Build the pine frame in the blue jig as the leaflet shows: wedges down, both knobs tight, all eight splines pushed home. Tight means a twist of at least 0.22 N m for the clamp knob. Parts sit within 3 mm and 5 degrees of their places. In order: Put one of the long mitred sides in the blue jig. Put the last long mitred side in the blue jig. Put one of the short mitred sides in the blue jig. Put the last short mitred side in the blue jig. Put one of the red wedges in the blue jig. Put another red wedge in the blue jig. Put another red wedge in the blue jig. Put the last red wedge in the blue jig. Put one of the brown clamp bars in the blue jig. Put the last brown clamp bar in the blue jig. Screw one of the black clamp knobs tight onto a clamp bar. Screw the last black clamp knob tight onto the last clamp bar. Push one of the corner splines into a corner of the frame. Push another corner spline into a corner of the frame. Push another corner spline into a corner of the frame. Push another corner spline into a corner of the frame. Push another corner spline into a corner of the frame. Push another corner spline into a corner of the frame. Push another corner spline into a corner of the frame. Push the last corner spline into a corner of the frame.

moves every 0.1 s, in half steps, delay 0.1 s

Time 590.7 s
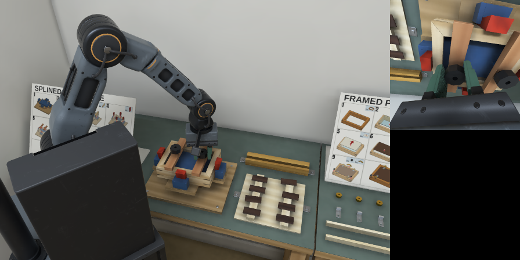C538 R499688461500600499402500521033e446577438

R498500501500610500500
R498500501500596500510
R498500501500558500500
hold
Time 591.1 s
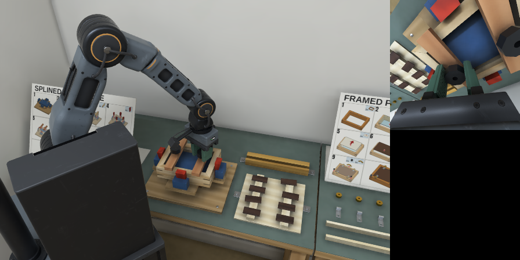C538 R499688461499600500436500577033e446577438

hold
R500498500500500500500
hold
hold
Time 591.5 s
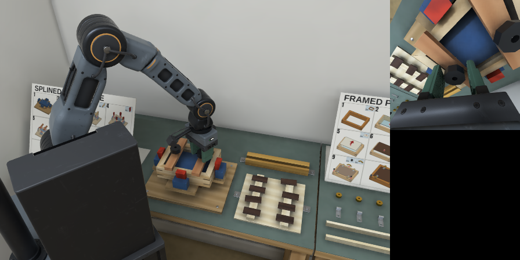C538 R499688461499600500437500577043e445576438

hold
R500500500500468500500
R500502500500434500500
R500502500500410500500
R501500502500396500500
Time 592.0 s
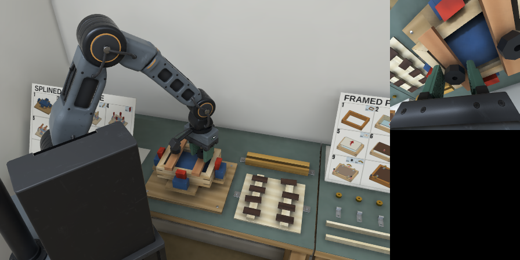C538 R499688461499600500416500554043e446577438

R500498500500390500500
R500500500500388500500
R500500500500388500500
R500500500500390500500
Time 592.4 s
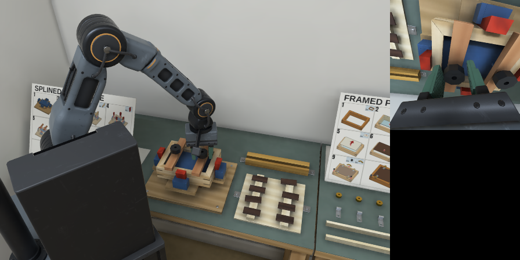C538 R499688461500600499403500476043e445577438

R500500500500390500500
R500500500500388500500
R501500502500388500500
R501500502500388500500
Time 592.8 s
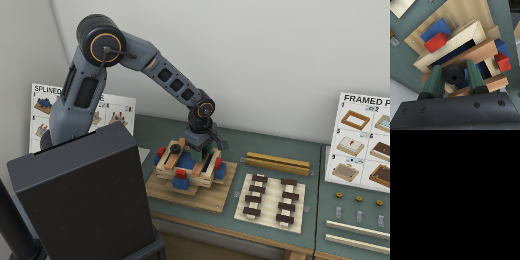C538 R499688461500600499451500413043e445576438

R500500500498388501500
R500500500498390501500
R500500500501390502500
R500500500501388502500
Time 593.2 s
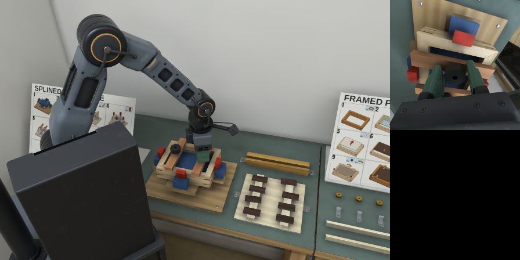C538 R499688462500600499530499405043e446577438

R500500500500388500500
R498500501500388500500
R498500501500390500500
R500500500500390500500
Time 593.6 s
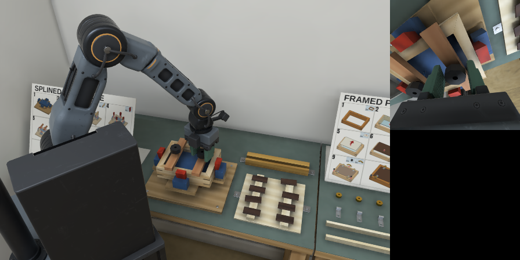C538 R499688462500600500590500457043e446577438

R500500500500388500500
R500500500500390500500
R497500500500398500500
R497500500500412500460
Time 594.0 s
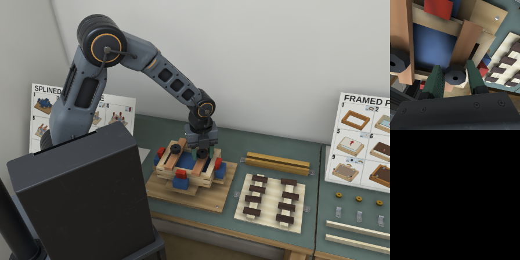C538 R499688462500600500594500535043e445577438

R500498500500446500460
R501498502500480500460
R500500500
R499500498500500500466
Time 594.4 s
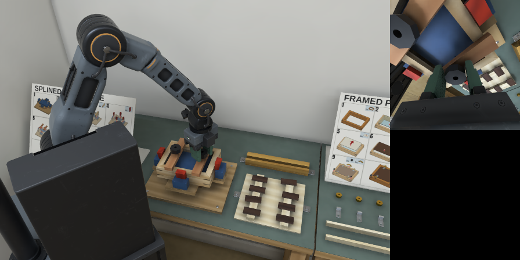C538 R499688462500600500577500564033e445576438

hold
R499500498500506500500
R499500498500534500500
R499502498500564500500
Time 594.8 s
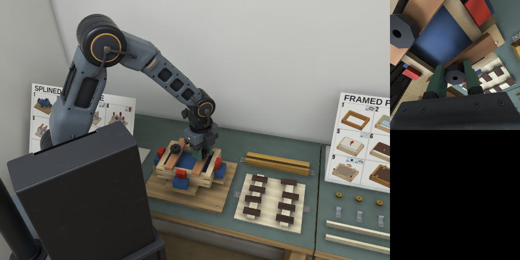C538 R499688462500600500580500561033e445576438

R499502498500590500500
R499502498500606500500
R499502498500612500500
R499502498500612500500
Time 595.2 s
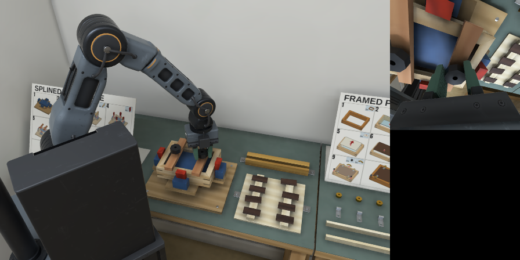C538 R499688462500600500600500498033e445577438

R499502498500614500500
R499502498500614500500
R499502498500614500500
R496502498500614500500
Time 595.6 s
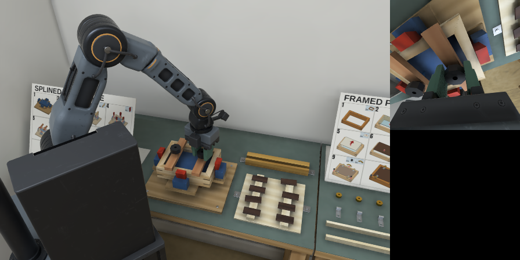C538 R500688462500600500567500426033e446577438

R496502498500614500500
R496502498500612500500
R496502498500612500500
R497502500500614500500
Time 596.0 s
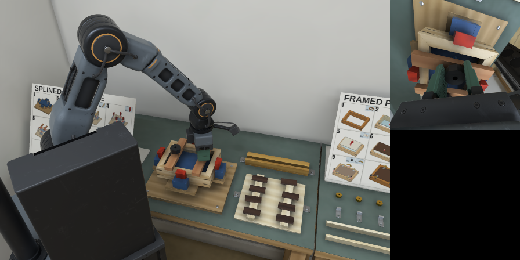C538 R500688461500600500492500400033e446577438

R497502500500614500500
R497502500500612500500
R496502501500612500500
R496502501500614500500
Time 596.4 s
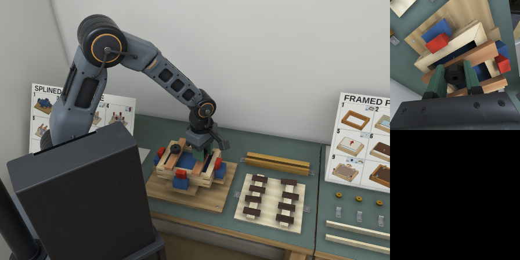C538 R500688461500600500422500438033e446577438

R496502501500614500500
R497502502500612500500
R498502501500612500500
R498502501500612500500
